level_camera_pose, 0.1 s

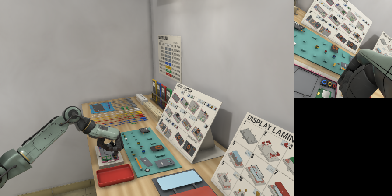R -173 550 968, 16 99 4, 98 -16 10, 0, tips 27 53 97, 23 58 149, 8 52 90, -13 48 80. Camera 603, -2 29 96, 100 5 0
R457637492516599504598484510000t500500500i500500500m500500500r500500500

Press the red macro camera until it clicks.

R456637493523597502597477498000i500498500
